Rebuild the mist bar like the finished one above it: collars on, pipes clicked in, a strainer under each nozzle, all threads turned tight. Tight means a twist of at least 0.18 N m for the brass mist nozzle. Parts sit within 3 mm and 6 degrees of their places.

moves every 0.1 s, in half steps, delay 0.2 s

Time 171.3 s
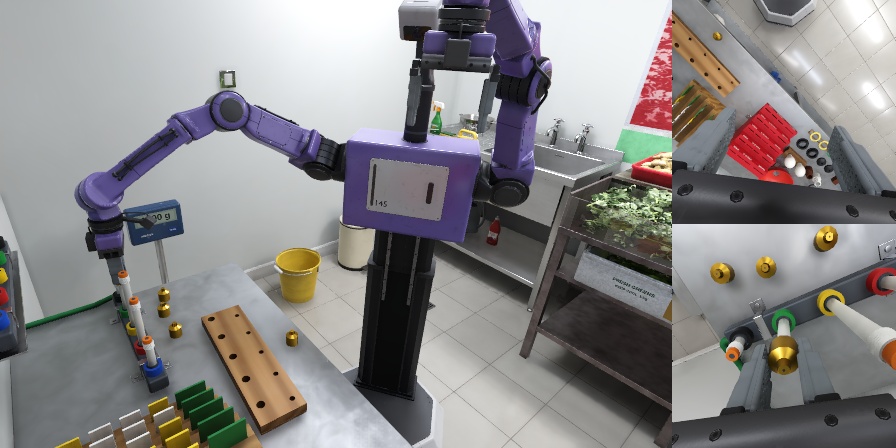C526 R374638448500600500533500406029e433547495 L542531405500600500596500472094e591517459

R500498498500632500500
R500498498500632500500
R500498498500632500500
R500498498500630502500
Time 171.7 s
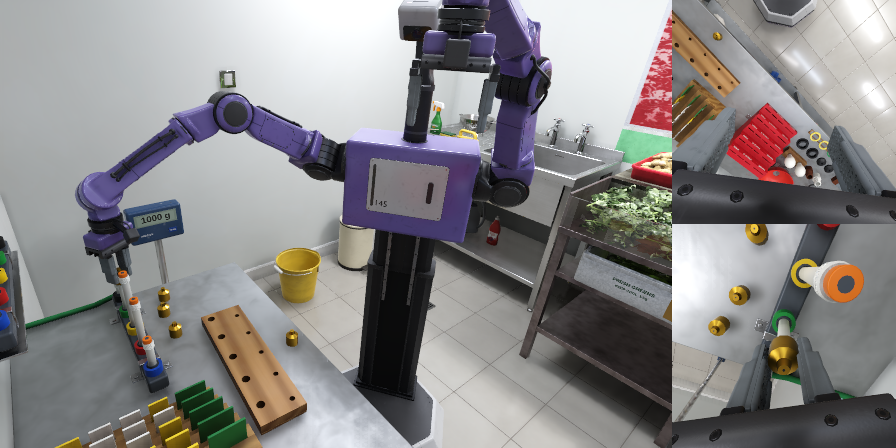C526 R374638448500600500457500410029e437546490 L541531405500600500596500472094e591517459

R500498498500630502500
R500498498500630502500
R500498498500632500500
R500498498500632500500
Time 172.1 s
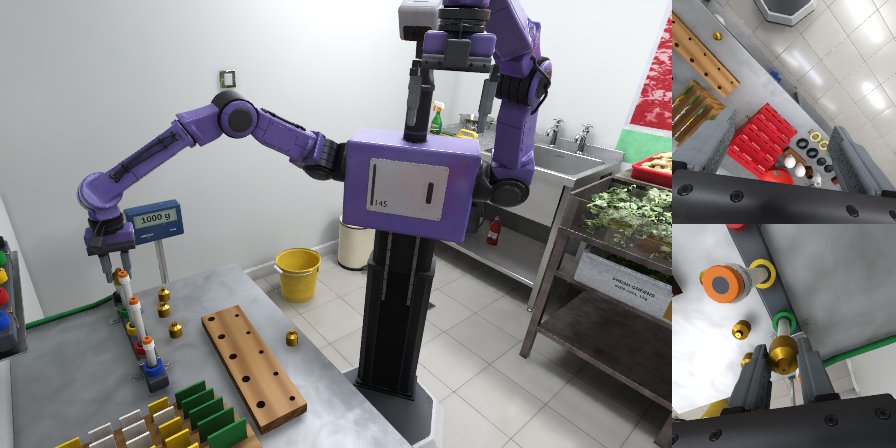C526 R374638448500600500406500467029e441546484 L541531405500600500596500472094e591517459

R500498498500632500500
R500498498500608500500
R500498498500566500500
hold
